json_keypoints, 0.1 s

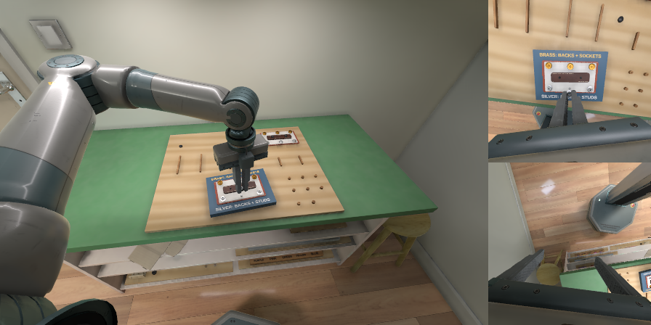R 347 -493 319, 0 0 -100, 0 100 0, 128. L 484 102 86, 0 0 -100, 58 -82 0, 10. Base. Head 12 44. Camera 134 16 544, 70 16 -70, 22 -98 0
{"right": {"points": [347.3, -492.7, 438.7, 347.1, -566.5, 318.6, 347.1, -418.5, 318.8]}, "left": {"points": [484.8, 102.3, 206.2, 493.0, 89.8, 86.2, 475.8, 114.2, 86.2]}, "base": [0.0, 0.0, 0.000], "head": [0.217, 0.773]}

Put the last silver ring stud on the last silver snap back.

{"right": {"points": [347.3, -492.9, 438.5, 347.2, -566.8, 318.5, 347.2, -418.8, 318.6]}, "left": {"points": [485.5, 102.2, 196.5, 490.8, 93.9, 76.5, 479.3, 110.2, 76.5]}, "base": [-0.1, 0.1, 0.000]}
